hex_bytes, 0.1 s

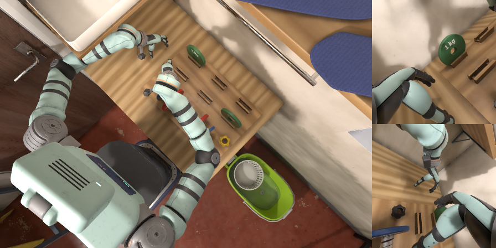R -81 880 320, 4 100 1, -4 -1 100, 81, tips 13 -10 103, 18 90 104, 3 90 105. L -135 975 482, 12 98 -14, -77 0 -64, 74, tips 13 4 105, 17 -82 106, 3 -83 105. Base. Camera 1067, -1 99 14, 100 1 0

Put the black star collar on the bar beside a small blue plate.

85B86085880E8198960008008008008008008008008008007C27C77FF80981E770135800800800800800800800800800800800800
